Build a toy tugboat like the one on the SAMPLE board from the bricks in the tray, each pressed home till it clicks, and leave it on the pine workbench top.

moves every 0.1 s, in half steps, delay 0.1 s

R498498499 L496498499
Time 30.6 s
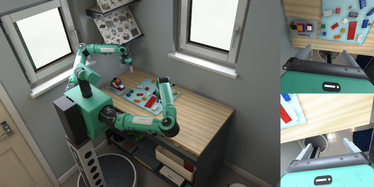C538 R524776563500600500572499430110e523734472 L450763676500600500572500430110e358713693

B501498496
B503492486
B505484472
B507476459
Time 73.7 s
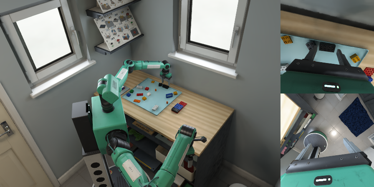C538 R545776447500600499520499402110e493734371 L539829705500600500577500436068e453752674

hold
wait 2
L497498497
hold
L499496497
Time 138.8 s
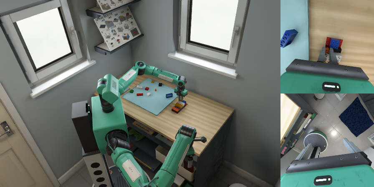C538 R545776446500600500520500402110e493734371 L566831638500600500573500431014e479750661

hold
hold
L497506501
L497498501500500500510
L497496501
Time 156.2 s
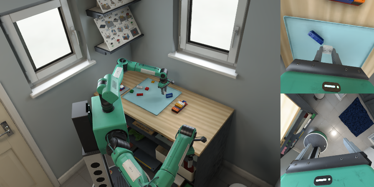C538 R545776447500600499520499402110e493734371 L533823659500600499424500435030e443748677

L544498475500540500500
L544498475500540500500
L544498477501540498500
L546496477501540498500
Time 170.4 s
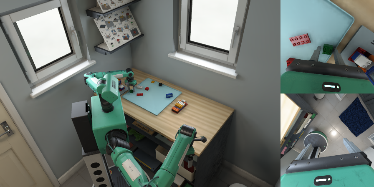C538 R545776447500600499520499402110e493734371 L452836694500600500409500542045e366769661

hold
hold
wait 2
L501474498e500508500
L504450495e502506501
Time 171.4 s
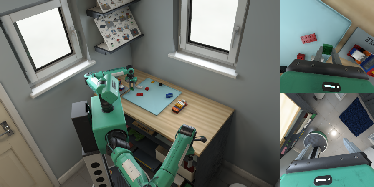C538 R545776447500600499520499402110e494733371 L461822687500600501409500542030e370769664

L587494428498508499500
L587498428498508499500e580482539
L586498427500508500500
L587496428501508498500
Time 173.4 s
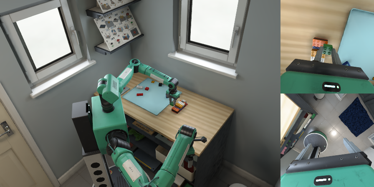C538 R545776446500600499520499402110e493734371 L549822616499600501427499568030e473747665

L512510489e518504489
L501504498500500500500
hold
hold
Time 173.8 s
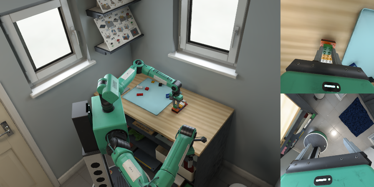C538 R545776447500600499520499402110e493734371 L552824614500600500428500569030e475747663

hold
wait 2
L495498503
hold
L497498501
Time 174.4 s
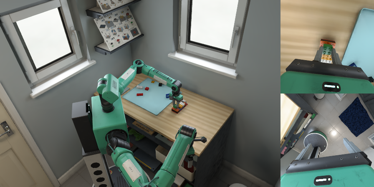C538 R545776446500600499520499402110e493734371 L552824614500600500427500569030e475747664

hold
hold
L498506499500502500500
L496512501
hold
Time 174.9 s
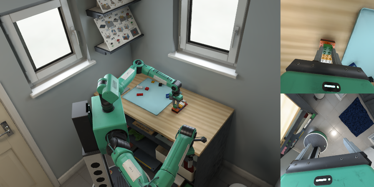C538 R545776446500600499520499402110e493734371 L552825614500600500428500569030e475748663

L497504501
L498504499
L498510499
L498510499
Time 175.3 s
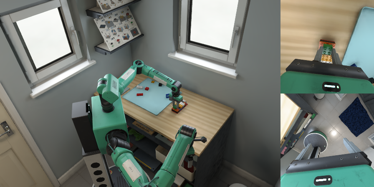C538 R545776447500600499520499402110e493734371 L551827614500600500428500570030e475749663

L498506499
L497504501
L497504501
L497508501
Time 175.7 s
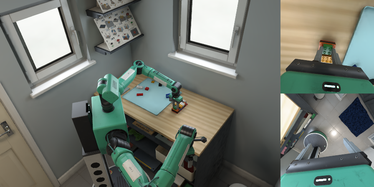C538 R545776446500600499520499402110e493734371 L551829614500600500428500570030e475749663

L498512499
L498516499
L498520499
hold
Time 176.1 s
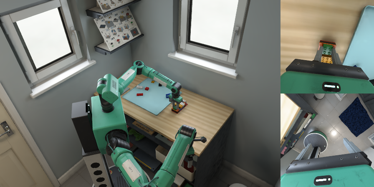C538 R545776446500600499520499402110e493734371 L551830614500600500428500570030e476750663

L497516501
hold
hold
L497506501
L497498501498500499510
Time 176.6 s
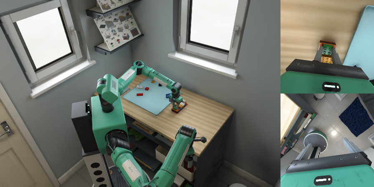C538 R545776446500600499520499402110e493734371 L551830614500600500428500570030e476750663

L498496499
hold
hold
L497492501
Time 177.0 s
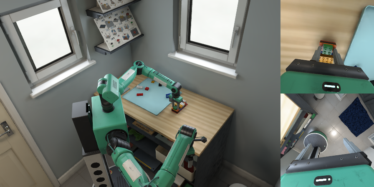C538 R545776446500600499520499402110e493734371 L552829614500600500428500570040e475750664

L496476505
L489458513500500500537
L464458538e459480522
L439470568500498500500
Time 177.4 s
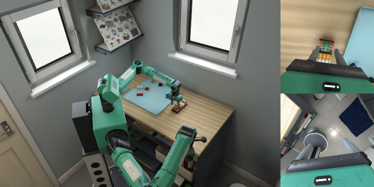C538 R545776446500600500520500402110e493734371 L547822620500600500428500569077e471747666

L425484585500496500500
L424494588500494500500
L424502588500492500500
L426504589500490500500e404508529
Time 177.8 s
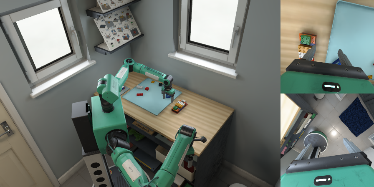C538 R545776447500600499520499402110e493734371 L534821636501600500425501567077e450749675

L425506586500488500500
L425506586500488500500
L425508586501488503500
L425508586501488503500
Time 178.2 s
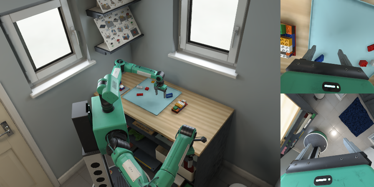C538 R545776447500600499520499402110e493734371 L516823656500600500419500559077e429753679

L425508586500486500500
L425508586500486500500
L425508586502486501500
L425508586502488501500
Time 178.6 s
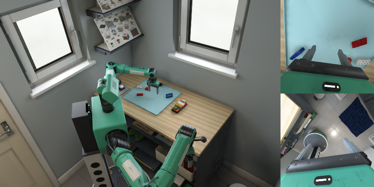C538 R545776447500600499520499402110e493734371 L503825672500600500415500552077e410757679

L427508585500488500500
L425510585499488502500
L425510585499490502500
L427508585502490501500
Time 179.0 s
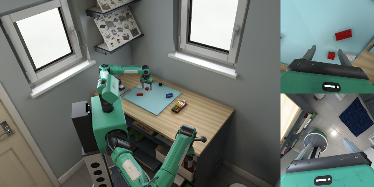C538 R545776447500600499520499402110e493734371 L486827692500600499410500544077e396760676

L428506583502492501500e453516484
L432506576500494500500
L447504558500496500500
L464504538
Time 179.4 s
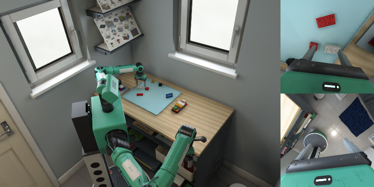C538 R545776447500600499520499402110e493734371 L474829706500600499409500540077e387763673

L484500518502498501500
L494498504
hold
hold
hold
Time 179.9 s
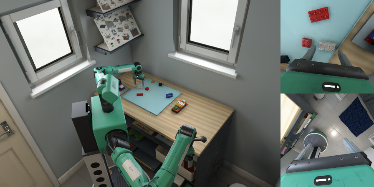C538 R545776447500600499520499402110e493734371 L472829708499600500408500540077e386763673

hold
hold
L499496496
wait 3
L500520500501500498500
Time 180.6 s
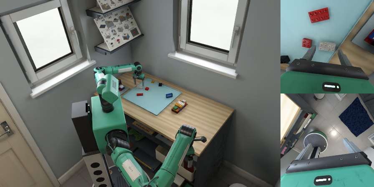C538 R545776447500600499520499402110e493734371 L472829708499600500408500540077e386763673

L500540500
L498538499
L498524499
hold
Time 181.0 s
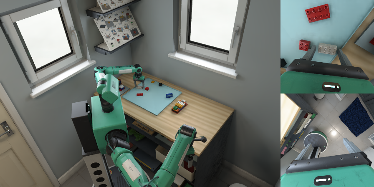C538 R545776447500600499520499402110e493734371 L472837708500600500408500540077e387763673

hold
hold
L498498499500500500472
hold
hold
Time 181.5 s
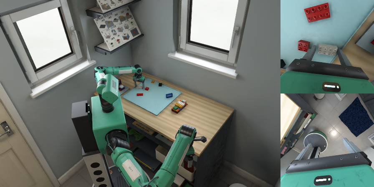C538 R545776447500600499520499402110e493734371 L472837708500600500408500540062e388762673

hold
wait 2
L499474497
L502450494
L516426482501502498500e504504501
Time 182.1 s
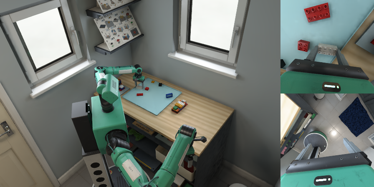C538 R545776447500600499520499402110e493734371 L473832708500600500408500540062e387763673

L533420465500504500500e517502506
L555438444500504500500e534496511
L570468431500506500500
L577488422500506500500
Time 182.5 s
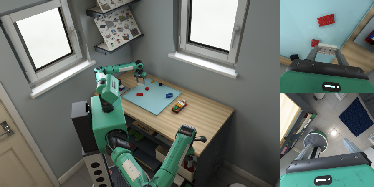C538 R545776447500600499520499402110e493734371 L481820700501600500409500542062e392762675

L577496421500508500500
L577498421498510499500
L577498422498510499500
L577498422500510500500
